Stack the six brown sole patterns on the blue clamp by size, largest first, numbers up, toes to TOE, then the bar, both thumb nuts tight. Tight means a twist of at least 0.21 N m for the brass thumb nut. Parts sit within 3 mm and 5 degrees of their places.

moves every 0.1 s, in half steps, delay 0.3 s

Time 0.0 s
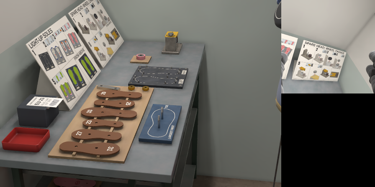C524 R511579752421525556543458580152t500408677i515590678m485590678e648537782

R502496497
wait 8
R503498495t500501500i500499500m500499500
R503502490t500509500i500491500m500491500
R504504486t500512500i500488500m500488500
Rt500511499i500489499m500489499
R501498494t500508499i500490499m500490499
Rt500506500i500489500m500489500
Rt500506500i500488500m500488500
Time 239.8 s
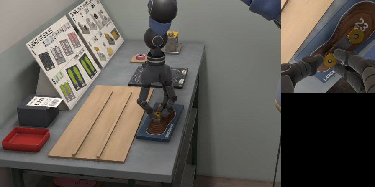C524 R510678615500600500591500542018t500481677i515520679m485522678e523549713

R501498498501512498500t500517492i500485494m500484494
R501498498503524495500t500517492i500485494m500484494
R501500498502544492500t500518492i500484494m500483494e496510500
R500500500501562494500
R502498501499578497500m500483493
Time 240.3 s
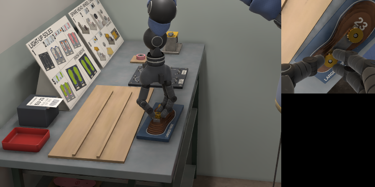C524 R510679615501600500593499537014t500482676i515518678m485520678e523549713

R502498501500588500500e499526525
R502498501500578500500
R503498499500560500500
R503498499500544500500e500512512
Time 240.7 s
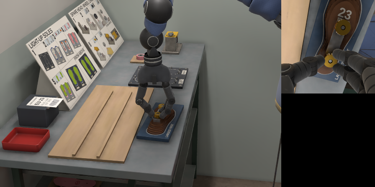C524 R510679615505600499598495483014t500482676i515518678m485520678e522553716

R502498497500534500500
R502498497500520500500
hold
hold
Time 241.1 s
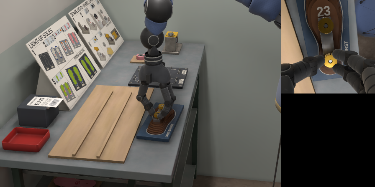C524 R510679616505600497587495451014t500482676i515518678m485520678e523554718

R502498497500520500500
R502498497500540500500
R504498498502550501500e500508512
R504498498502550504500
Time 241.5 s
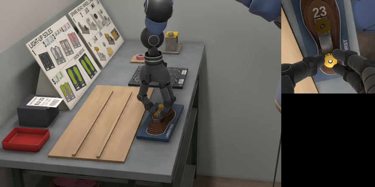C524 R510679616504600497583495445014t500482676i515517678m485520678e523555719

R503496495504544505500
R501496494502534504500i500488495m500480493
R497496494501520503500
R496496495502508501500
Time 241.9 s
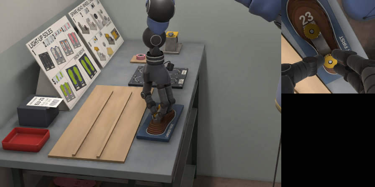C524 R511679616502600498561497421013t500482676i515514677m485522678e522556719

Ri500492497m500479492
hold
Rt500514494i500494497m500484494
R496496495501500503500t500505498i500498499m500494498
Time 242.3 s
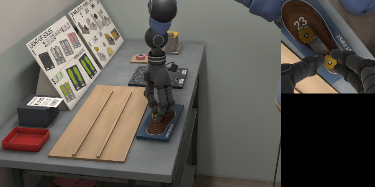C524 R511679616501600499554498416013t500482676i515513677m485522678e522556718

R497496494502496504500t500499500i500501500m500501500
R497496494501484503500t500498500i500502500m500502500e502490492
R495496493502470501500t500497500i500503500m500503500
R495494493500440500500t500496500i500504500m500504500
